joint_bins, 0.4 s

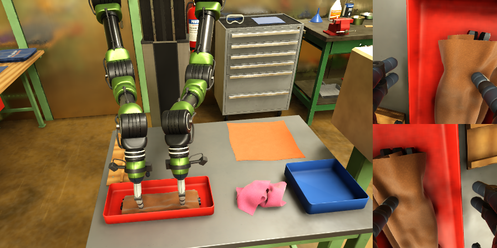R joints -18 44 48 -8 -65 -162, 708 -25 896, -21 0 -98, -98 -3 21, 100, tips 0 -59 145, 12 58 147, -12 57 147. L joints -12 37 60 -9 -71 -162, 695 102 896, -21 -2 -98, 97 10 -21, 100, tips 0 59 145, 12 -58 147, -12 -58 147. Torso joints 658. Base. Camera 1353 162 1560, -84 -4 -54, -3 100 -4

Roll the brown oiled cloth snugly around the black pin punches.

128 121 140 128 123 127 203 128 128 128 128 128 128 128 128 128 127 123 137 128 124 128 201 128 128 128 128 128 128 128 128 128 128 128 128 128
